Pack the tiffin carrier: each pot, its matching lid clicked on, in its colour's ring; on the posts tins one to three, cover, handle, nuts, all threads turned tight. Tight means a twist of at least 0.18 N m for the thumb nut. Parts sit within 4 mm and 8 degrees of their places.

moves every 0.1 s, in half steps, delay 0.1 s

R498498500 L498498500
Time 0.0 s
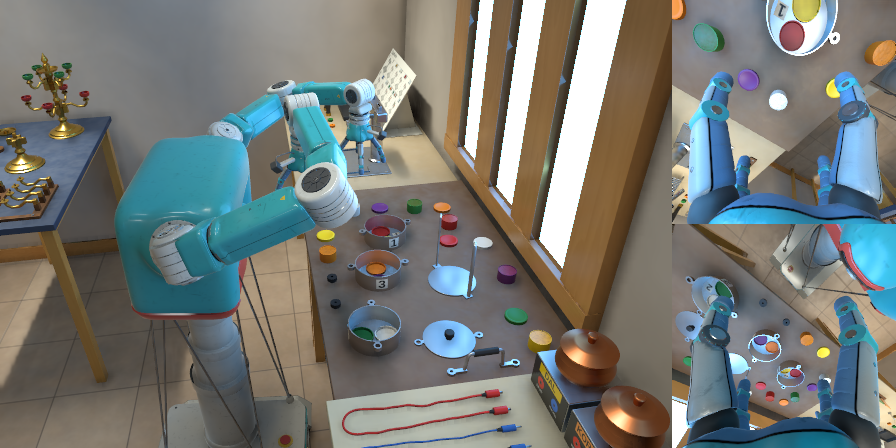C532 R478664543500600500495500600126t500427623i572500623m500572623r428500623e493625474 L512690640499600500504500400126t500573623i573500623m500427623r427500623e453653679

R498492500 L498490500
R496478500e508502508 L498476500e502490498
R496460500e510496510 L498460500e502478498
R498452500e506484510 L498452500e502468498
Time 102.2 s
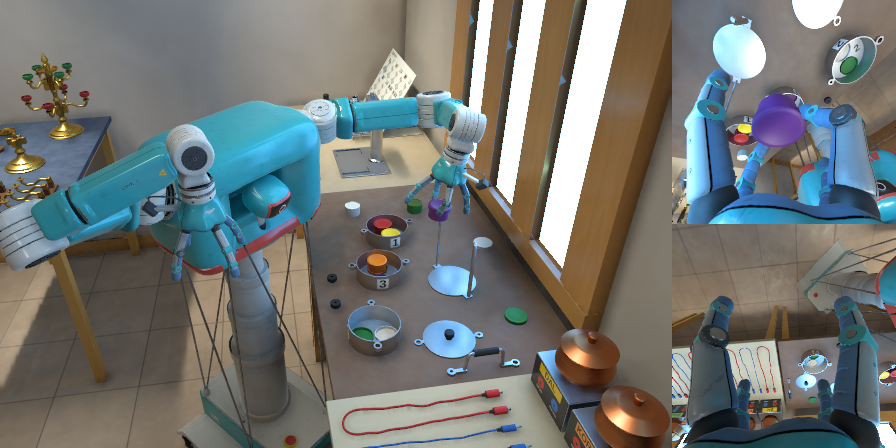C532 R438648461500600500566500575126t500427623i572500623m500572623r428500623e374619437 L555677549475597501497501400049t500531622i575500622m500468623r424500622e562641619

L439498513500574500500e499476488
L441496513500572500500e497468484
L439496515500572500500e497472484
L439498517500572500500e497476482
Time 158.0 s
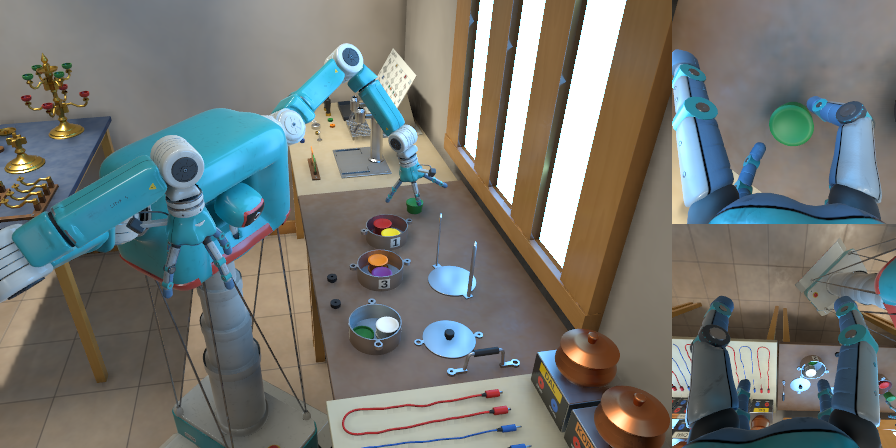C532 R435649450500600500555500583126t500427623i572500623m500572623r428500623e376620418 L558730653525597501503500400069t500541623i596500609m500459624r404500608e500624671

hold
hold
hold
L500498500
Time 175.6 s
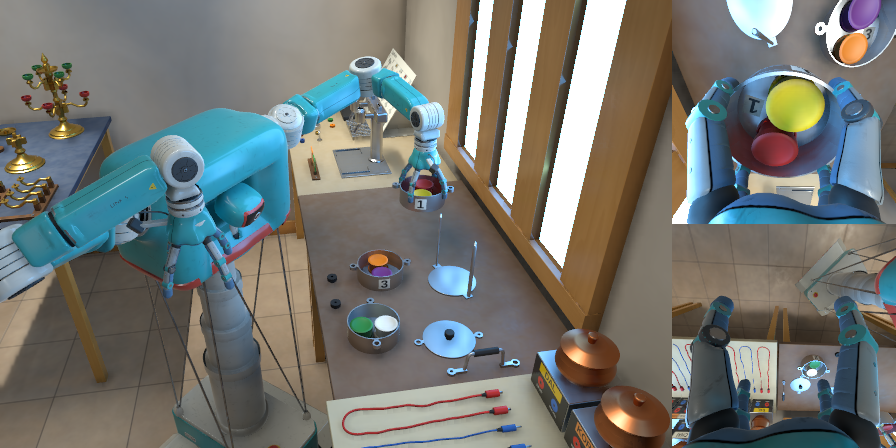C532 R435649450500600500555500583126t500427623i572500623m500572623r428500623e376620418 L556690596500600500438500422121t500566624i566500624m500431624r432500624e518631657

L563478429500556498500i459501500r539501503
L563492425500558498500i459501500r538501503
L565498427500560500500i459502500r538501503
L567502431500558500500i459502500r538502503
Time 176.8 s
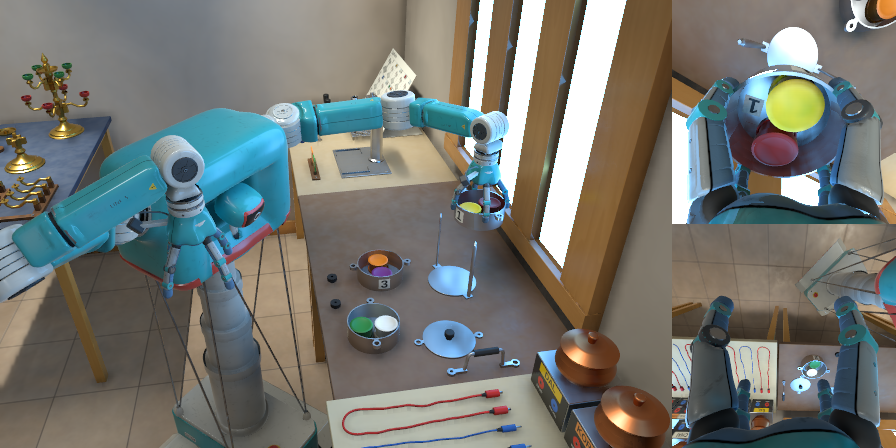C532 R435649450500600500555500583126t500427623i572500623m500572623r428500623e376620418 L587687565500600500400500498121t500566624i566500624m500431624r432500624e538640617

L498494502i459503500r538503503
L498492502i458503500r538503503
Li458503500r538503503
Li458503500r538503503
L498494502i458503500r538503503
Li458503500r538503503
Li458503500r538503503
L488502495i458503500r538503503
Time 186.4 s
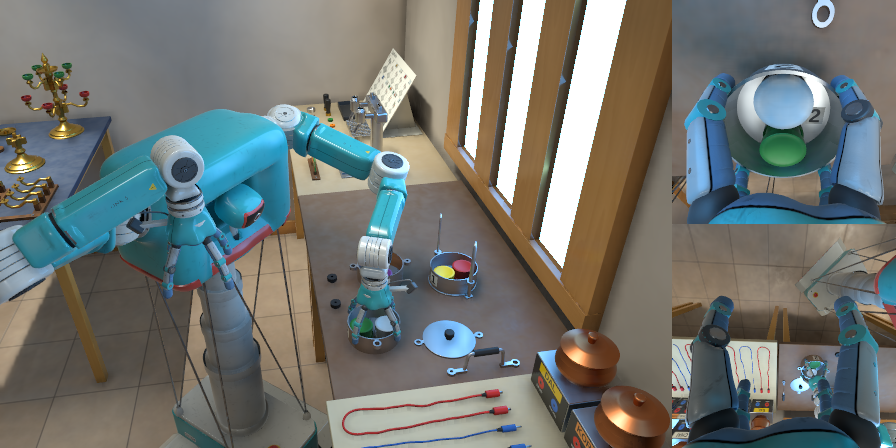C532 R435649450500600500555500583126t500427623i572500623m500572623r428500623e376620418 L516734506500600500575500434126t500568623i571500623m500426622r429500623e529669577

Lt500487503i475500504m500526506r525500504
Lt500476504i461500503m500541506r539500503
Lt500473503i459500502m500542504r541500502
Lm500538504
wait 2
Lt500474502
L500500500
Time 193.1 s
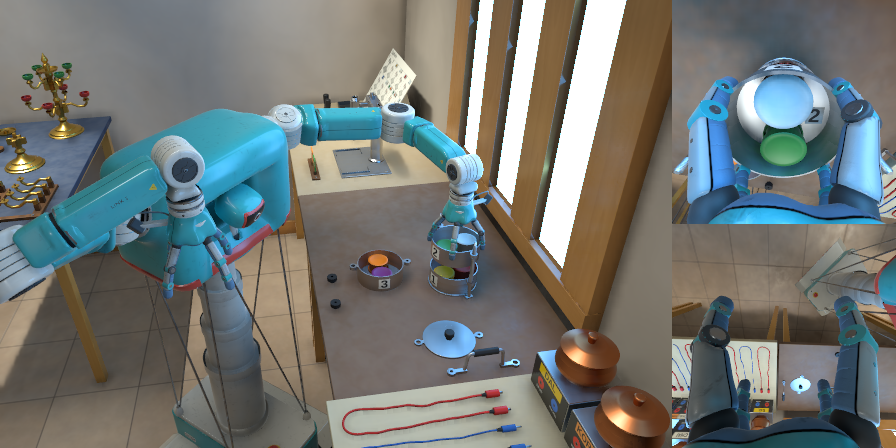C532 R435649450500600500555500583126t500427623i572500623m500572623r428500623e376620418 L573711558500600500595500468122t500566624i567500624m500431624r433500624e537652621

L498528502i459507501r540507501
L498522502t500480503i469503503m500524505r531503503
L498510502t500493502i490502503m500508503r510502503
Lt500501500i501500500m500499500r499500500
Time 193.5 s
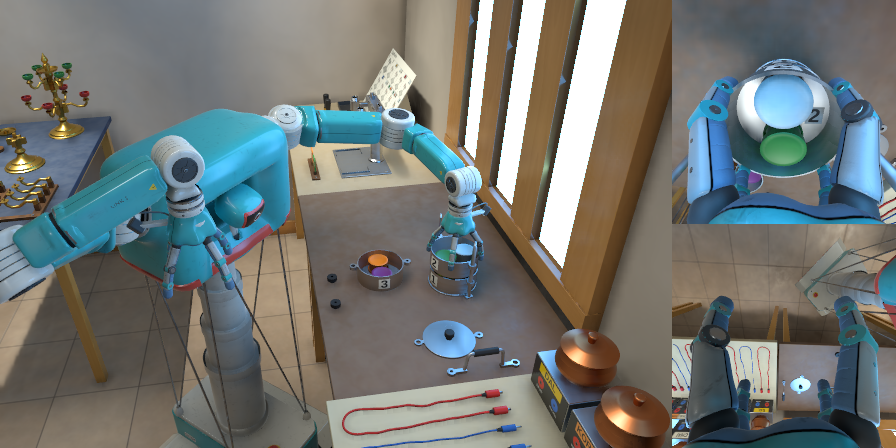C532 R435649450500600500555500583126t500427623i572500623m500572623r428500623e376620418 L573720558500600500595500468122t500566624i567500624m500431624r433500624e537656620

Lt500502500i502500500m500498500r498500500
Lt500503500i502500500m500498499r498500500
Lt500503501i503500500m500497499r497500500
Lt500508497i507500497m500493496r493500497
Lt500508496r493500496
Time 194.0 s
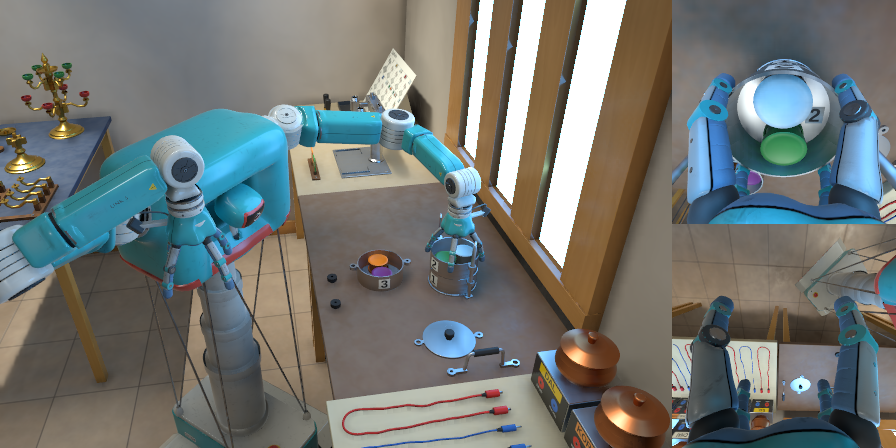C532 R435649450500600500555500583126t500427623i572500623m500572623r428500623e376620418 L573721558500600500595500468126t500571624i571500623m500427623r428500623e537656620

Li504500498m500498499r496500498
Lt500502499
Lt500499500
hold
hold
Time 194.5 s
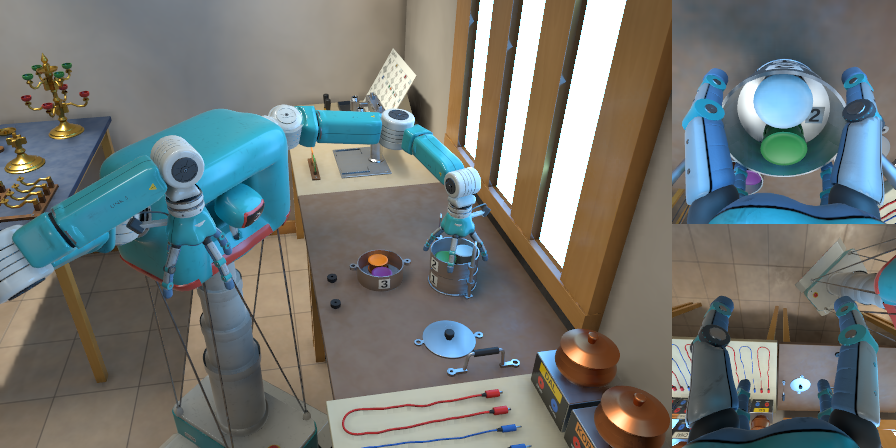C532 R435649450500600500555500583126t500427623i572500623m500572623r428500623e376620418 L573721558500600500595500468126t500577620i577500621m500423621r423500621e537656621

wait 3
L498468500
L498436500
L498410500
L496400502500502500500t500502499i502500499m500498499r499500499
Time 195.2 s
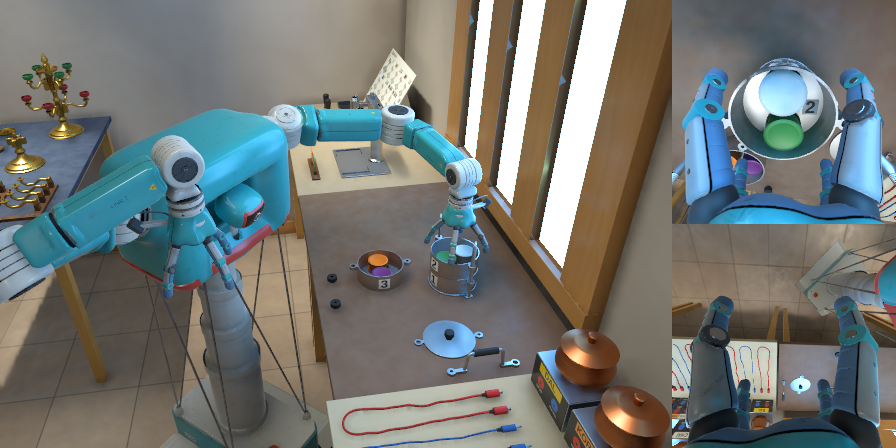C532 R435649450500600500555500583126t500427623i572500623m500572623r428500623e376620418 L573712558500600500595500468126t500577620i577500621m500423621r423500621e537653621

L490406504500514500500
L480426503502530500500
L462462506502548500500
L442498507500564500500
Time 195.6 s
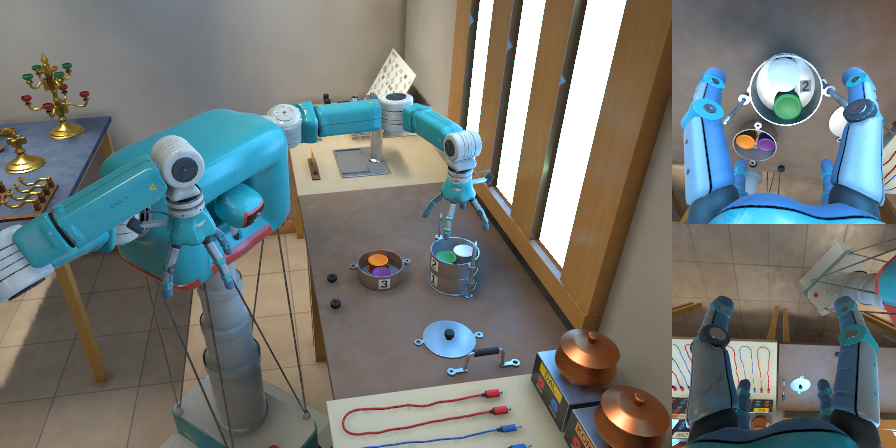C532 R435649450500600500555500583126t500427623i572500623m500572623r428500623e376620418 L571695559500600500591500458126t500578620i579500620m500421620r422500620e537644623

L431518511500572500500
L427522511500572500500
L426526509500572500500
L424528509500572500500
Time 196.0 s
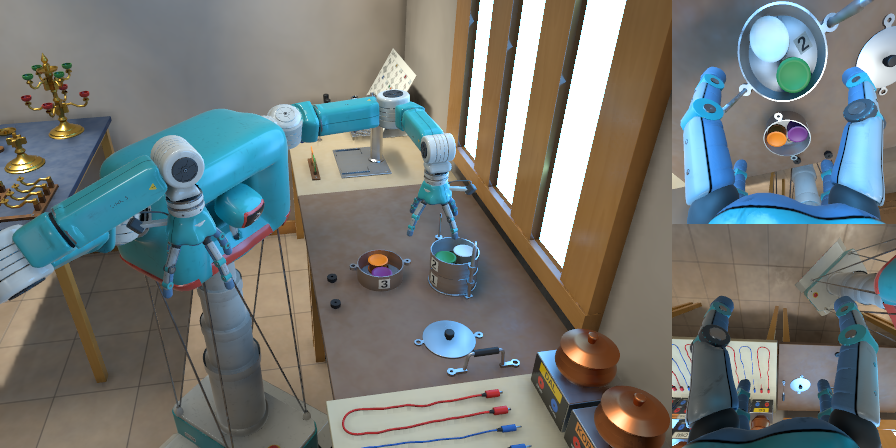C532 R435649450500600500555500583126t500427623i572500623m500572623r428500623e376620418 L555698561501600500552500415126t500579620i579500620m500421620r422500620e535644630

L423530511502572502500
L425530511502572502500
L425532511500572500500e495504512
Re498498500 L427534511500572500500
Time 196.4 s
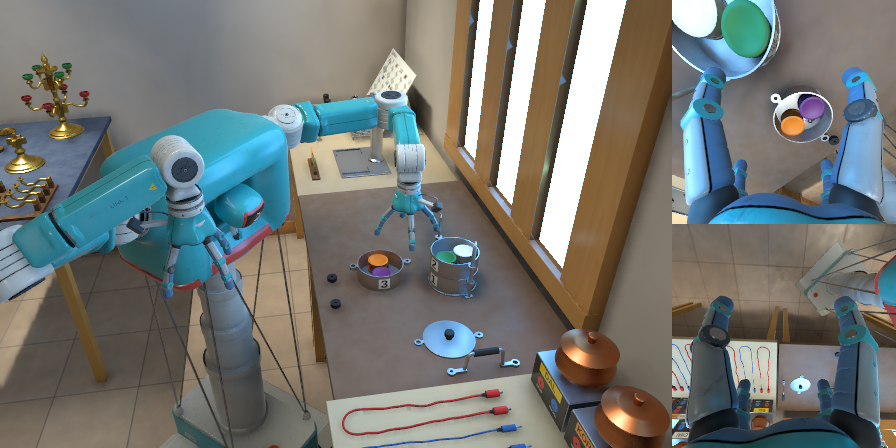C532 R435649450500600500555500583126t500427623i572500623m500572623r428500623e376620418 L541704562500600501506500400126t500579620i579500620m500421620r422500620e534647634

L432534509500572502500
L440536507500568502500
L456534506500556500500
L474526505500540500500
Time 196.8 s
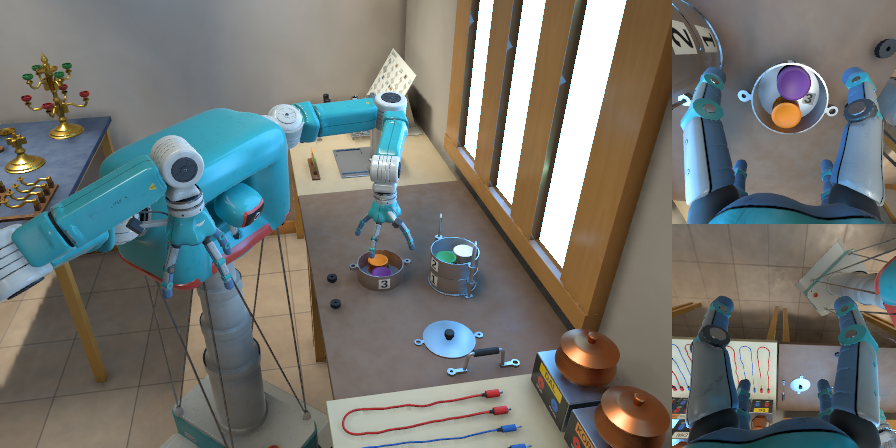C532 R435649450500600500555500583126t500427623i572500623m500572623r428500623e376620418 L525714564500600500449500414126t500579620i579500620m500421620r422500620e533649636

L488514503500522500500
L496504500
L498498500
hold
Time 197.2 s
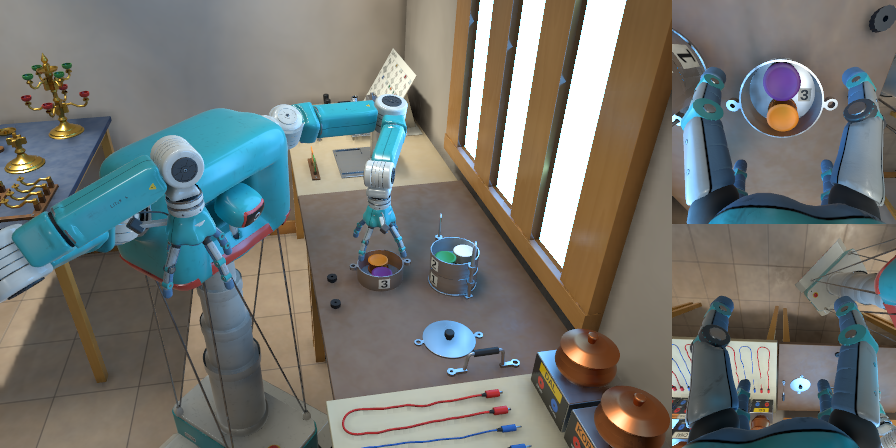C532 R435649450500600500555500583126t500427623i572500623m500572623r428500623e376620418 L522717565500600500437500422126t500579620i579500620m500421620r422500620e533651636

L500500500
L502516500
L504536498500498500500
L506548498
L504550498500498500500
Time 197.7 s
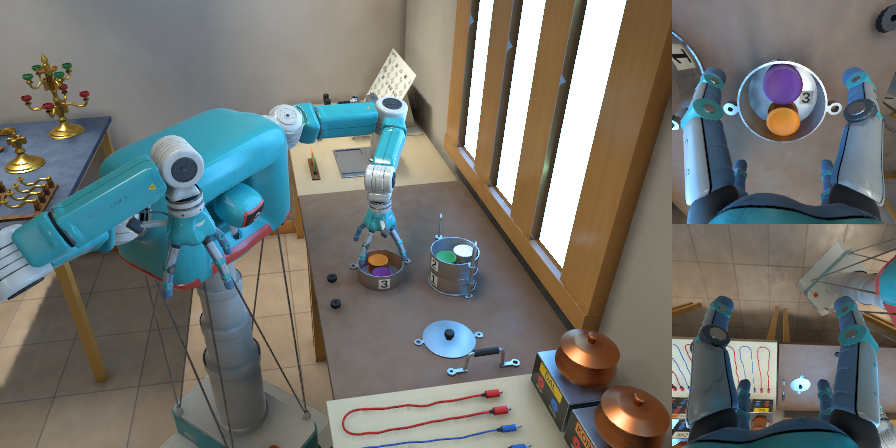C532 R435649450500600500555500583126t500427623i572500623m500572623r428500623e376620418 L523721564500600500438500421126t500579620i579500620m500421620r422500620e533653635

L502546498
L500536500t500495503i495500503m500506503r503500502
L498528502t500494503i494500503m500507503r504500502
L500520502t500495503i494500503r504500503
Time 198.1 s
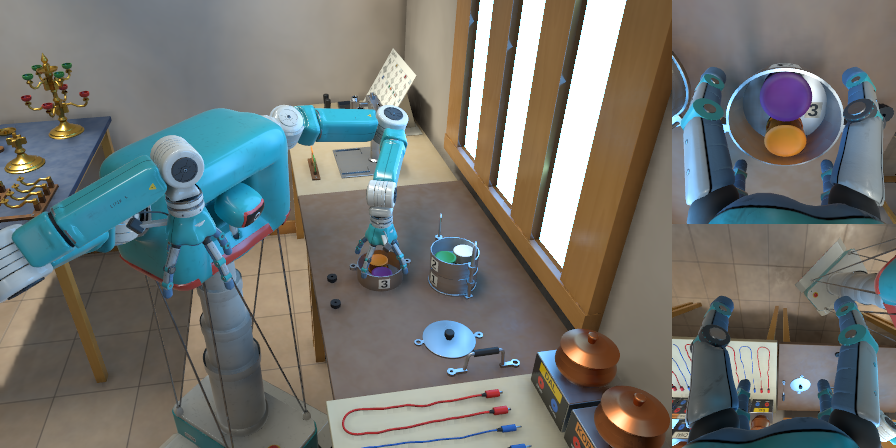C532 R435649450500600500555500583126t500427623i572500623m500572623r428500623e376620418 L523731564500600500439500421126t500578620i578500620m500422620r422500620e533659634

L500510500i494500501m500505501r504500502
Lt500499501i495500501m500506501r505500502
L498498500t500498500i494500500m500506500r506500501
Lt500497500i495500500m500501500r499500500
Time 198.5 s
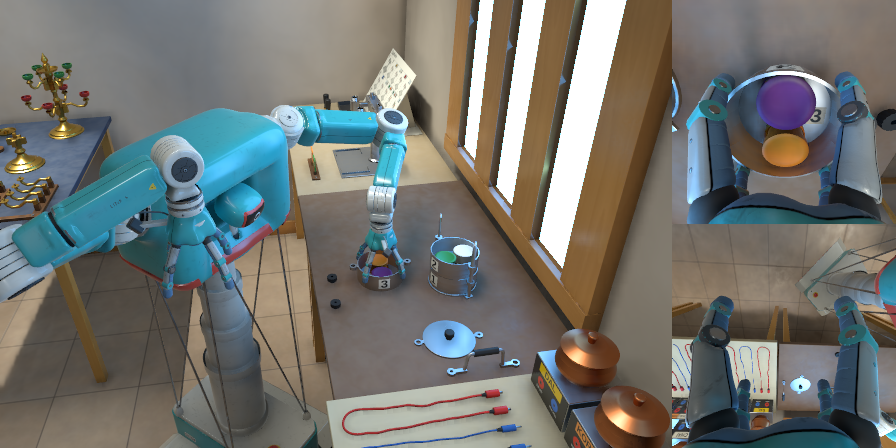C532 R435649450500600500555500583126t500427623i572500623m500572623r428500623e376620418 L523734564500600500439500421126t500573623i570500623m500430623r427500623e533661633

Lt500496500i495500500m500499500r498500500
Lt500495500i501500500
Lt500499500i497500501m500504501r502500501
Lt500491503i482500503m500520504r518500505
Lt500481504i467500502m500535503r533500506
Lt500473504i458500500m500543501r542500505
Lr538500504
Lt500474503r536500504
Lm500542501
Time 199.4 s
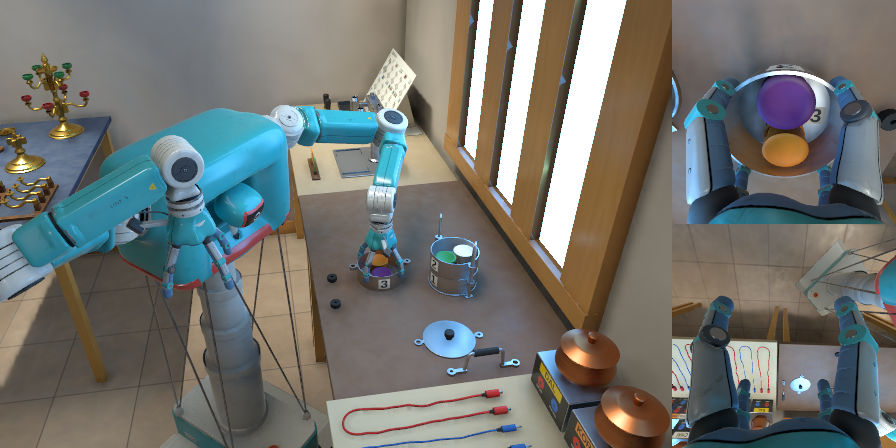C532 R435649450500600500555500583126t500427623i572500623m500572623r428500623e376620418 L523734564500600500439500421121t500567624i565500623m500433623r431500624e533661634

hold
hold
L500500500
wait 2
L500478500500494500500
L502456500500484500500
L508440496500466498500
L514434495500446498500
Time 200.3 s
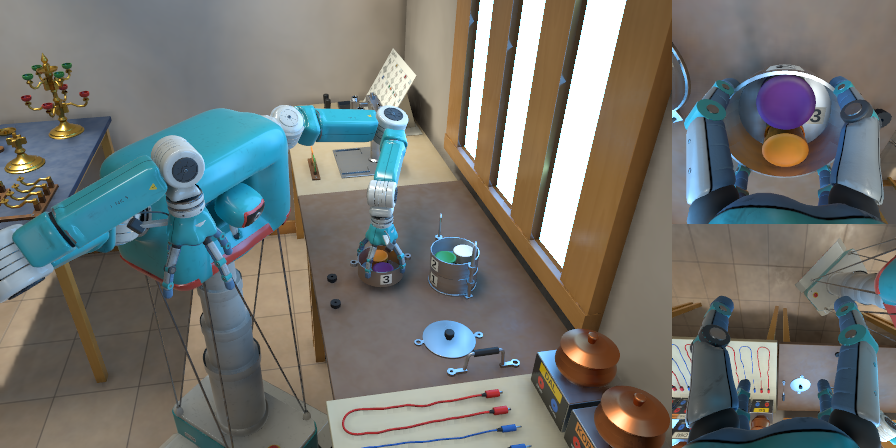C532 R435649450500600500555500583126t500427623i572500623m500572623r428500623e376620418 L524729564500600500446500416121t500567624i565500623m500433623r431500624e533659634

L524432491500436500500
L533436489500436500500i458499499m501542501r536499504
L537438488500434500500
L541440486500434500500
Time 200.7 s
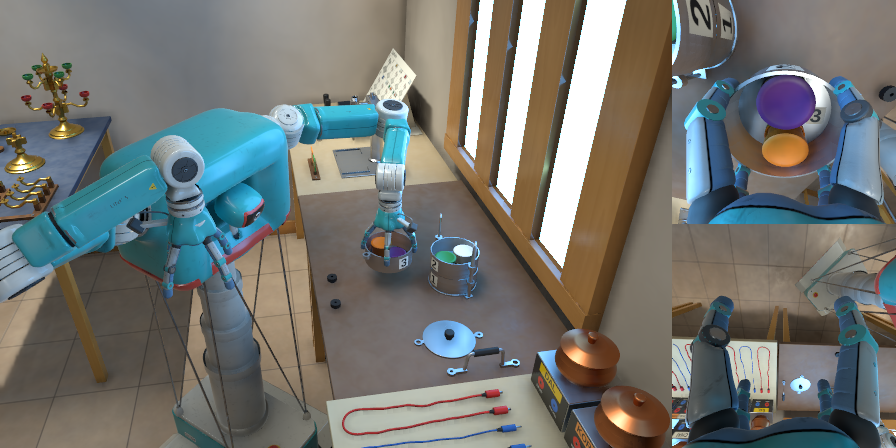C532 R435649450500600500555500583126t500427623i572500623m500572623r428500623e376620418 L530715562500600500490500400121t500567624i565500623m500433623r431500624e534654634

L543444486500434500500i458499499m501542501r535499504
L545446484500436500500i458499499m501542501r535499504
L549446482498436500500i458499499m502542501r535499504
L551448482498434498500i458499499m502542501r535499504
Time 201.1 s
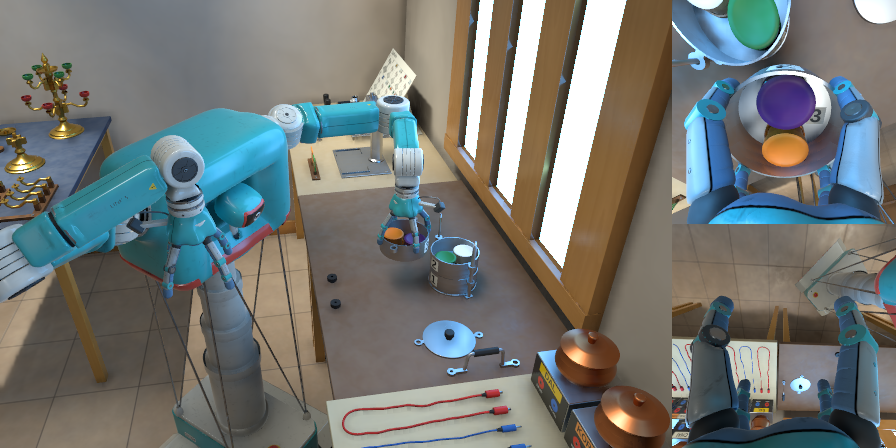C532 R435649450500600500555500583126t500427623i572500623m500572623r428500623e376620418 L540704558500600500539500408121t500567624i565500623m500433623r431500624e535649631

L551448482500434498500i458499499m502542501r535499504
L551448482500436500500i458499499m502542501r535499504
L553450482500436500500i458499499m502542501r535499504
L549454482500440500500i458499499m502542501r535499504
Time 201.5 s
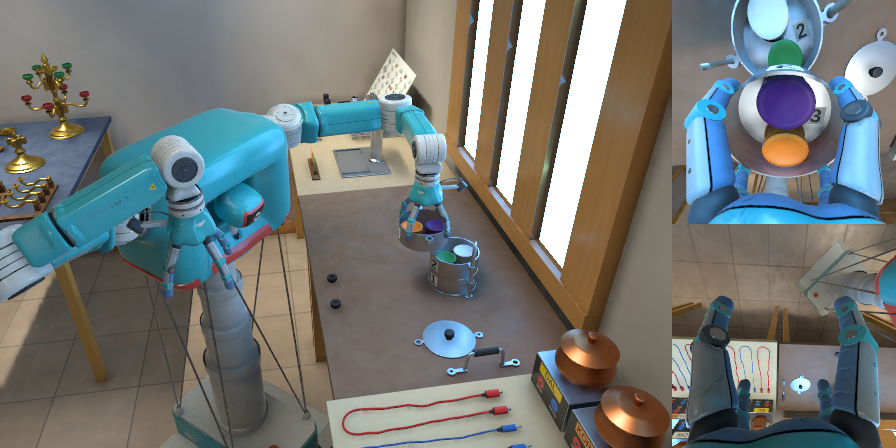C532 R435649450500600500555500583126t500427623i572500623m500572623r428500623e376620418 L552694554500600500579500438121t500567624i565500623m500433623r431500624e536646626

L539460486500452500500i458499499m502542501r535499504
L528468491500466498500i458499499m502542501r535499504
L514482497500482498500i458499499m502542501r535498504
Li458499499m502542501r535498504
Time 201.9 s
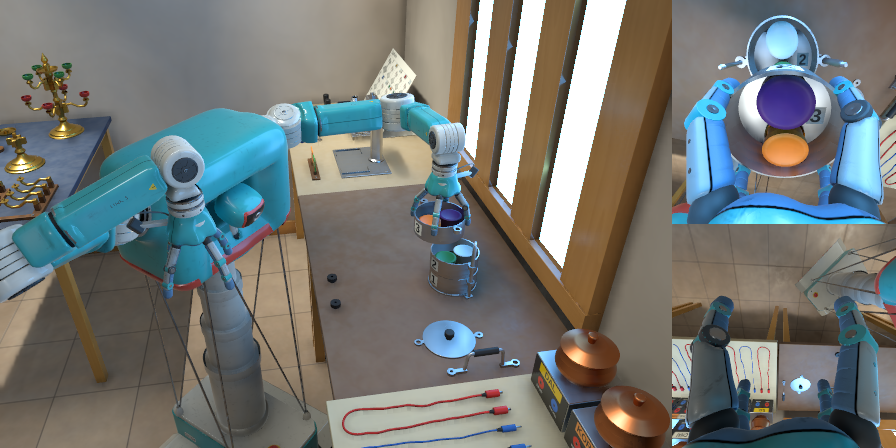C532 R435649450500600500555500583126t500427623i572500623m500572623r428500623e376620418 L560687551500600501594500467121t500567624i565500623m500433623r431500624e537643620

Li458499499m502542501r535498504
Li458499499m503542501r535498504
L500498504i458499499m503542501r535498504
L516508511i458499499m503542501r534498504
L533520519t501474503i458499499m503542501r534498504
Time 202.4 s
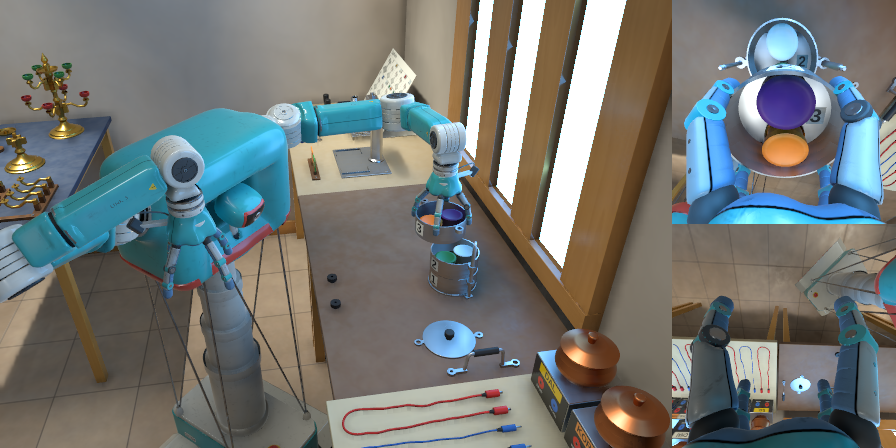C532 R435649450500600500555500583126t500427623i572500623m500572623r428500623e376620418 L561687552500600500595500468121t500567624i565500623m500433623r431500624e537643619

L543526526t501474503i458499499m503542501r534498504
L543528528t501474503i458498499m503542501r534498504
L537530524t501474503i458498499m503542501r534498504
L527530517t501474503i458498499m503542501r534498504
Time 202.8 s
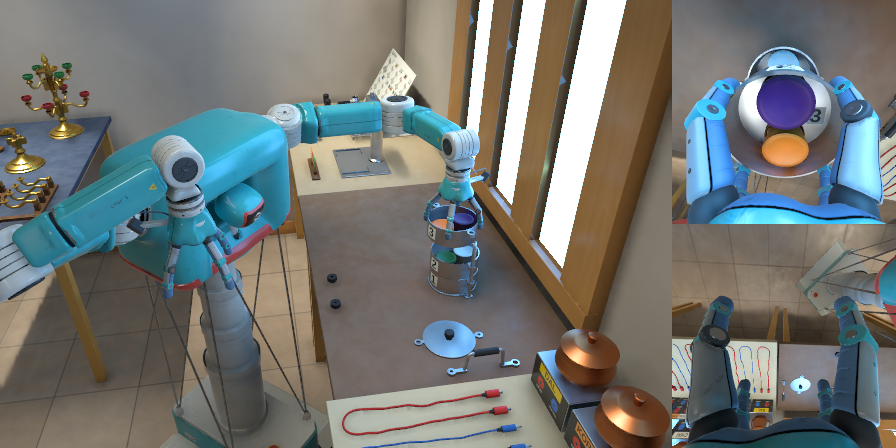C532 R435649450500600500555500583126t500427623i572500623m500572623r428500623e376620418 L570694557500600500595500468121t500567624i565500623m500433623r431500624e537645621

L514522509t501474503i458498499m503543501r534498504
L502516504t501474503i458498499m503543501r534498504
L498510500t501474503i458498499m503543501r534498504
L498508500t501474503i458498499m504543500r534498504
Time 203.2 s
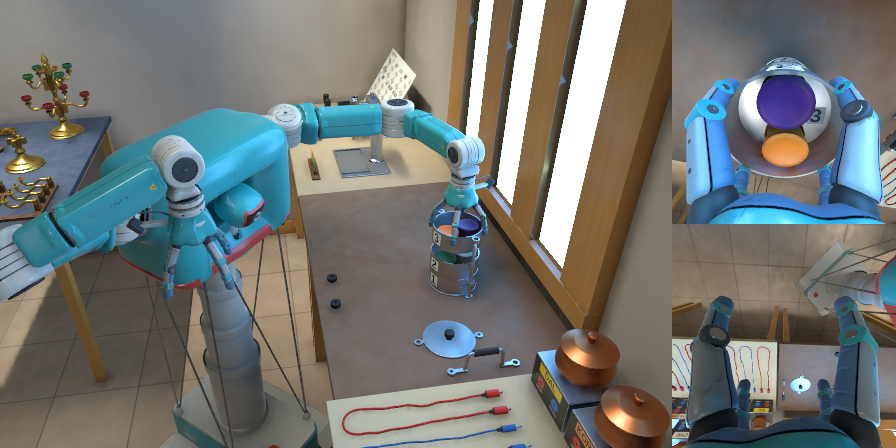C532 R435649450500600500555500583126t500427623i572500623m500572623r428500623e376620418 L573700559500600500595500468121t500567624i565500623m500433623r431500624e537648622

L498504502t501474503i458498499m504543500r534498504
Lt501474503i458498499m504543500r534498504
Lt501474503i458498499m504543500r534498504
Lt501474503i458498499m504543500r534498504
L498494500t501474503i458498499m504543500r534498504
Lt501474503i457498499m504543500r533498504
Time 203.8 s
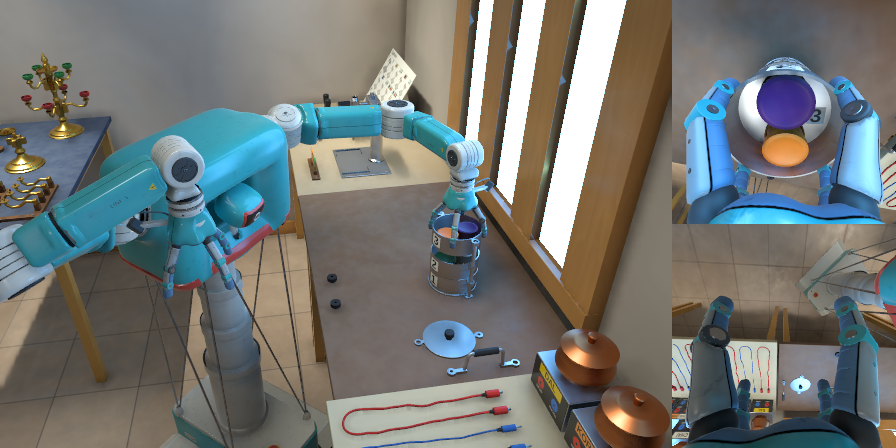C532 R435649450500600500555500583126t500427623i572500623m500572623r428500623e376620418 L573702559500600500595500468121t500567624i565500623m500433623r431500624e537649622

Lt501474503i457498499m504543500r533498504
L498492500t501474503i457498499m504543500r533498504
Lt501474503i457498499m504543500r533498504
Lt501474503i457498499m504543500r533498504
Lt501474503i457498499m504543500r533498504
Lt501474503i457498499m504543500r533498504
L498504502t501474503i457498499m504543500r533498504
L498522502t501474503i457498499m504543500r533498504
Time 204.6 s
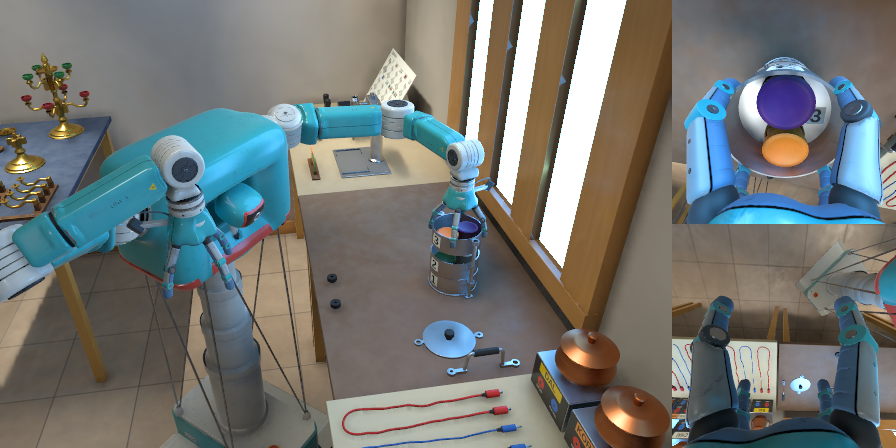C532 R435649450500600500555500583126t500427623i572500623m500572623r428500623e376620418 L573701558500600500595500468121t500567624i565500623m500433623r431500624e537649621

L498530502t501474503i457498499m504543500r532498504
L498524500t501474503i457498499m504543500r532498504
L498514500t501487503i478499503m502522504r516499504
L498504500t500501500i500500501m500500501r500500501
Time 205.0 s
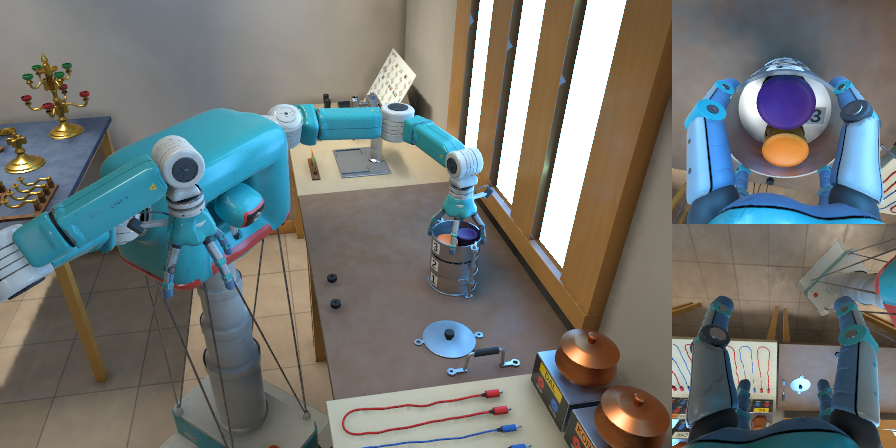C532 R435649450500600500555500583126t500427623i572500623m500572623r428500623e376620418 L573707558500600500595500468121t500567624i565500623m500433623r431500624e537651621

Lt500501500i501500500m500499500r499500500
Lt500502500i502500500m500498500r498500500
Lt500503500i503500500m500497500r498500499
Lt500507498i509500498m500492498r494500497
Lt500507497i509500498r493500496
Li506500498m500496498r496500498
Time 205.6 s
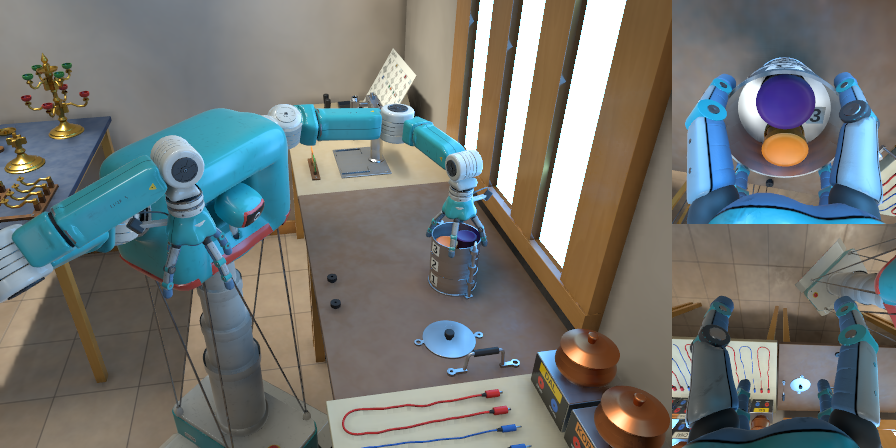C532 R435649450500600500555500583126t500427623i572500623m500572623r428500623e376620418 L573708558500600500595500468126t500573623i572500623m500427622r426500622e537652621

Lt500501499r499500500
Lr501500501
hold
hold
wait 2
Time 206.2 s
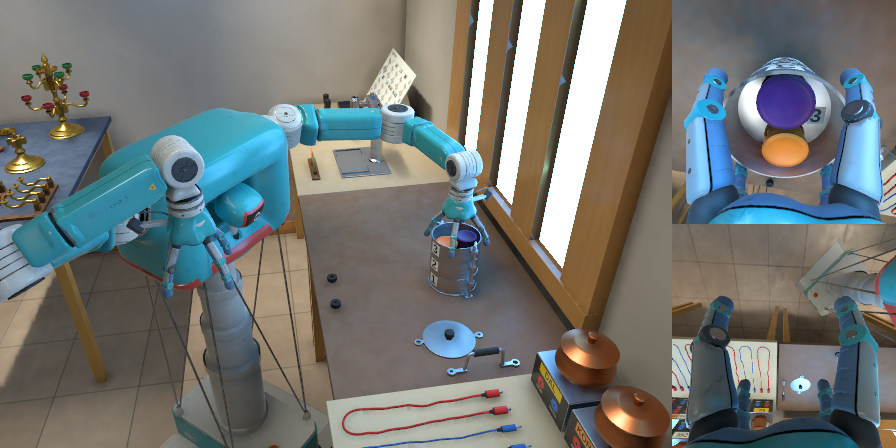C532 R435649450500600500555500583126t500427623i572500623m500572623r428500623e376620418 L573708558500600500595500468126t500577621i578500621m500423621r422500621e537652621

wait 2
L498472502
L498444502t500496502i493500502m500504502r507500502
L490424498500508500500t500488502i485500502m500512502r515500502
L480424493500518500500i488500502m500512502r513500502e500458502
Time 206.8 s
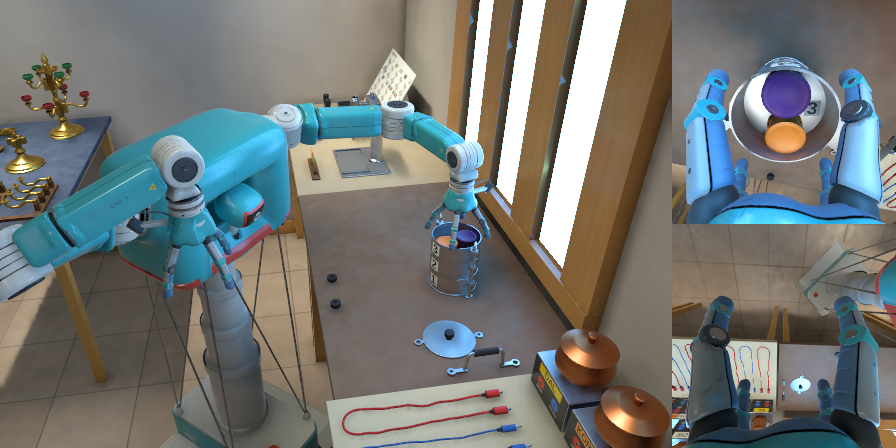C532 R435649450500600500555500583126t500427623i572500623m500572623r428500623e376620418 L573701558500600500594500467126t500575622i574500622m500424621r426500622e537649622

L461450486500538500500i489500500m500511501r512500500e498472506
L441480479500556500500t500498500i488500500m500513500r512500500
L431500475500564500500t500496500i488500500m500513500r512500500
L431508475500566500500t500492500i488500500m500513500r512500500
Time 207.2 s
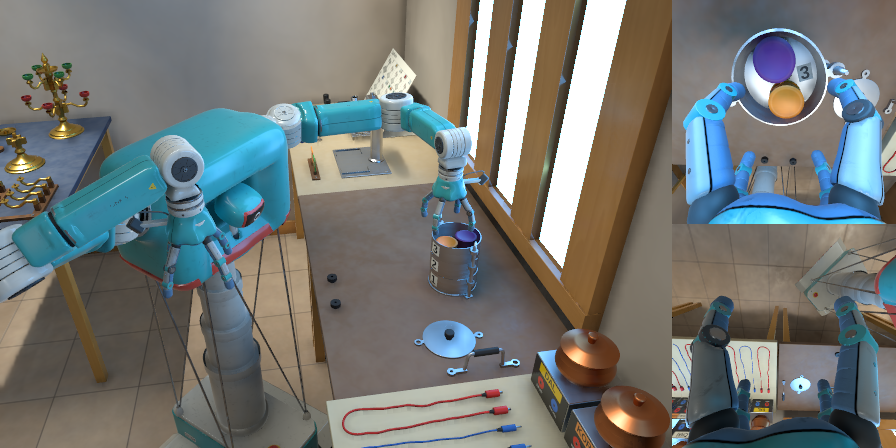C532 R435648450500600500555500583126t500427623i572500623m500572623r428500623e376620418 L565692555500600500582500443114t500565623i560500623m500438623r441500623e537644622

L431510475500566502500t500491500i488500500m500513500r512500500
L431510475500566502500t500491500i488500500m500513500r512500500
L431514475500566500500t500491500i488500500m500512500r512500500
L433522475500564500500t500490500i488500500m500512500r512500500
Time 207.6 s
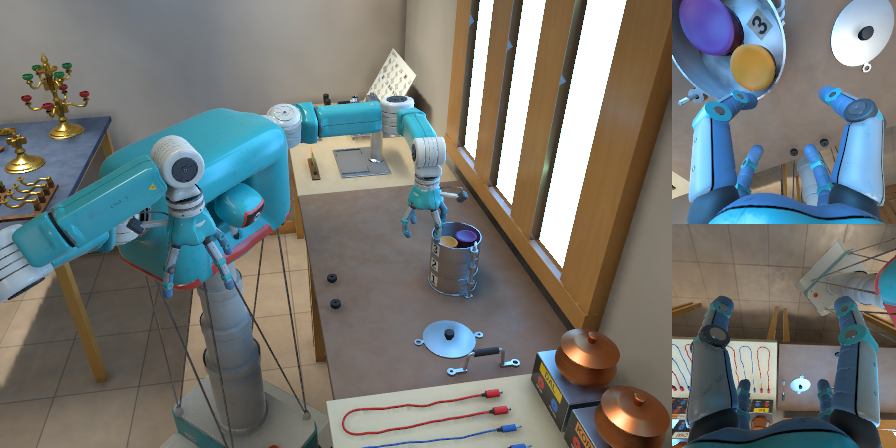C532 R435649450500600500555500583126t500427623i572500623m500572623r428500623e376620418 L548695549500600500539500408085t500554623i544500623m500456623r457500623e537645621

L437544477502558500500t500490500i488500500m500512500r512500500
L447566480500550500500t500490500i489500500m500511500r510500500
L467580487500532500500t500489500i495500500m500505500r505500500
L486584495500514500500t500488500i496500500m500504500r504500500
